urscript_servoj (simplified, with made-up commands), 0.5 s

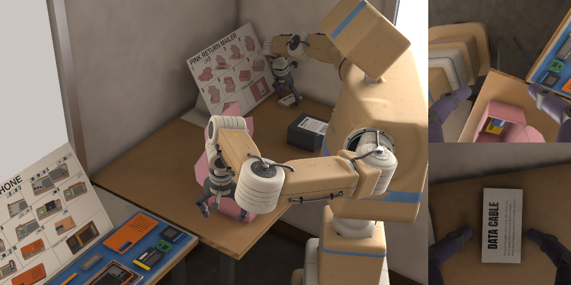R joints 67 57 -131 21 -54 29 -67, 226 -760 820, -21 -23 -95, -77 64 1, 69, tips 0 -43 146, 0 42 146. L joints 102 37 -92 109 -82 14 -19, 374 204 1020, -1 -17 -98, 100 -4 0, 72, tips 0 44 146, 0 -44 146. Torso joints 547. Base. Camera 227 1471 2135, 11 -82 -57, -99 -13 0
right: servoj([1.1777, 0.9890, -2.2787, 0.3648, -0.9453, 0.5143, -1.1678])
right: rq_move(115)
right: set_thumb([0.000, -0.043, 0.146])
right: set_index([0.000, 0.042, 0.146])
left: servoj([1.7840, 0.6474, -1.6031, 1.8984, -1.4349, 0.2388, -0.3292])
left: rq_move(110)
left: set_thumb([0.000, 0.044, 0.146])
left: set_index([0.000, -0.044, 0.146])
set_torso([0.547])
set_base([0.000, 0.000, 0.0000])

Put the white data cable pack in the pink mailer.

right: servoj([1.1666, 0.9872, -2.2736, 0.3642, -0.9343, 0.5127, -1.1595])
right: rq_move(114)
right: set_index([0.000, 0.043, 0.146])
left: servoj([1.7838, 0.6467, -1.6034, 1.8970, -1.4350, 0.2392, -0.3297])
set_base([0.000, 0.000, -0.0001])
